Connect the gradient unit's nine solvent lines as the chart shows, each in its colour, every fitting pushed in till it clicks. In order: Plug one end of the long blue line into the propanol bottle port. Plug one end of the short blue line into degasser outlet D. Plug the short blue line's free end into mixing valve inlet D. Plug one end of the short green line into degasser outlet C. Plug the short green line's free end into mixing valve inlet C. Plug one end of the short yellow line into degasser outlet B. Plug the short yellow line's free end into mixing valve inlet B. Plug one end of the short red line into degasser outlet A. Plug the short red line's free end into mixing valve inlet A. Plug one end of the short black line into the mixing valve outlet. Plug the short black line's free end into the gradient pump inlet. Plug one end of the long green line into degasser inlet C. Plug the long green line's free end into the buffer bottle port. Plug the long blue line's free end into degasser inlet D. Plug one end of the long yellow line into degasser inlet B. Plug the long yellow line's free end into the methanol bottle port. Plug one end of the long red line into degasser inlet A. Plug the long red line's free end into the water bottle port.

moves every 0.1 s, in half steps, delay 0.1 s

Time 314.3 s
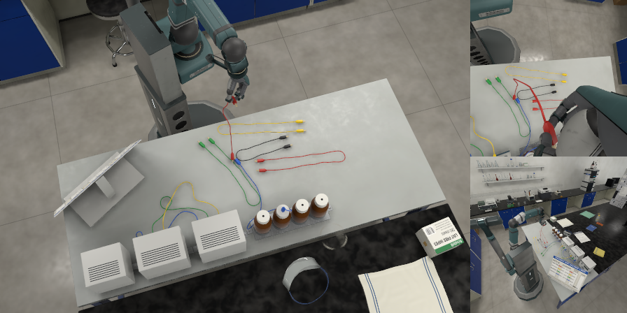C566 R486867463470575441554565554002t518535606i518558607m506545562e446816553

R494562402498510500500t502517490i504484489m500500501
R494564406498510500500t502519489i504482488
R493566408498510500500t502520488i504482487
R493570410498508500500
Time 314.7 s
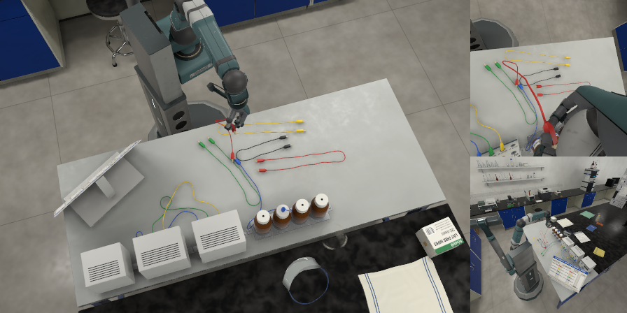C566 R485881441464575445559564549001t518536606i518558607m506545563e454825532

R493574410498506500500
R495576414498506500500
R494578416496506499500
R493582422496506497500
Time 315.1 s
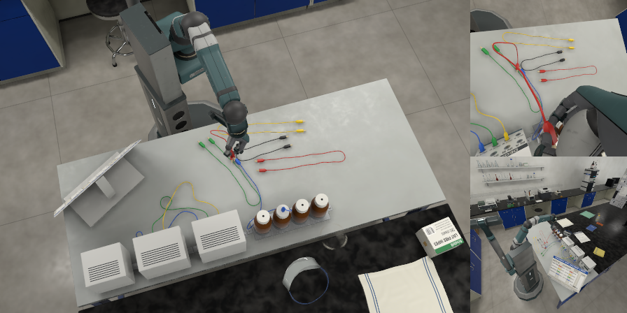C566 R484896423461575447561564546001t518536606i519559607m506545563e457837516

R490586432494506497500
R486596456492504497500
R483606481490502497500
R482610499490502497500
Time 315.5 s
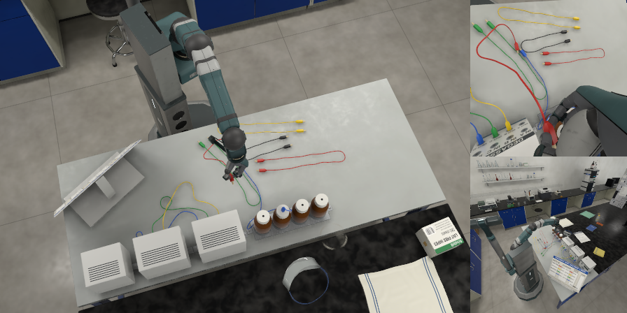C566 R482913411460574446564565542001t518536606i519559607m506545563e458845508

R483610508490502497500
R486612510492502497500
R488612512492502497500
R490612511492502497500
